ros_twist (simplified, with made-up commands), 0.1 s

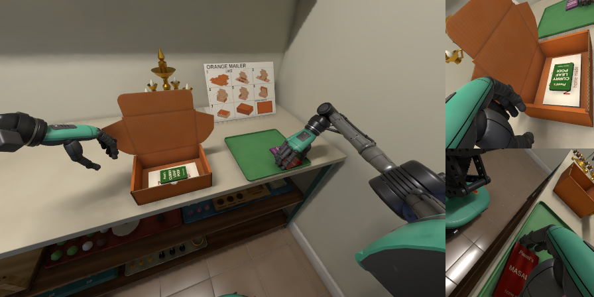R 468 -468 838, -1 0 -100, -14 99 0, 96, tips 15 -12 123, 21 104 125, 4 107 125, -12 107 121, -28 104 102. L 540 167 962, -1 -15 -99, -61 79 -11, 31, tips 15 -24 124, 21 -70 125, 4 -70 125, -12 -71 122, -28 -73 109. Base. Head -19 33. Camera 146 -29 1287, 70 -28 -66, -33 -94 5

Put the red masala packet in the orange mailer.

right_twist: {linear: {x: 0.000, y: 0.000, z: 0.000}, angular: {x: 0.00, y: 0.00, z: 0.00}}
right_gripper: {position: 0.090}
right_thumb: {thumb_x: 0.000, thumb_y: 0.054, thumb_z: 0.005}
right_index: {index_x: 0.000, index_y: -0.034, index_z: 0.001}
right_middle: {middle_x: -0.004, middle_y: -0.021, middle_z: -0.004}
right_ring: {ring_x: 0.000, ring_y: -0.030, ring_z: 0.000}
right_little: {little_x: 0.000, little_y: -0.015, little_z: 0.010}
left_twist: {linear: {x: 0.000, y: 0.000, z: 0.000}, angular: {x: 0.00, y: 0.00, z: 0.00}}
left_gripper: {position: 0.031}
left_thumb: {thumb_x: 0.000, thumb_y: 0.000, thumb_z: 0.000}
left_index: {index_x: 0.000, index_y: 0.000, index_z: 0.000}
left_middle: {middle_x: 0.000, middle_y: 0.000, middle_z: 0.000}
left_ring: {ring_x: 0.000, ring_y: 0.000, ring_z: 0.000}
left_little: {little_x: 0.000, little_y: 0.000, little_z: 0.000}
cmd_vel: {linear: {x: 0.000, y: 0.000}, angular: {z: 0.00}}
head: {pan: 0.00, tilt: 0.00}
